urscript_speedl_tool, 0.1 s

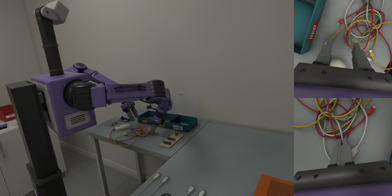R -30 548 1195, -47 87 17, 35 0 94, 2. L -141 485 1301, 36 93 -10, -42 7 -90, 46. Base. Camera 573, -3 26 96, 99 12 0

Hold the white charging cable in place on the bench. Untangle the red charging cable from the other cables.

speedl(in_tool([0.000, 0.000, 0.000, 0.00, 0.00, 0.00]), a=5) # right
rq_move(254) # right
speedl(in_tool([0.094, 0.056, 0.060, -0.89, 0.25, 0.83]), a=5) # left
rq_move(131) # left
set_base([0.000, 0.000, 0.00])
